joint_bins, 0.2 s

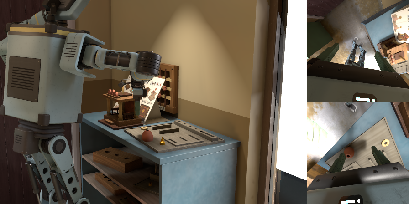R joints 77 88 -86 140 76 -79 -77, 253 -355 146, 0 2 -100, 76 65 1, 80. L joints 126 62 -85 118 116 -108 88, 335 293 420, 0 0 -100, 46 -89 0, 110. Torso joints 511. Base. Camera -1262 -1600 610, 78 59 -21, 60 -80 0

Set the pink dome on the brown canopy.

119 144 123 117 123 144 78 184 128 128 128 128 128 128 128 255 128 128 128 128
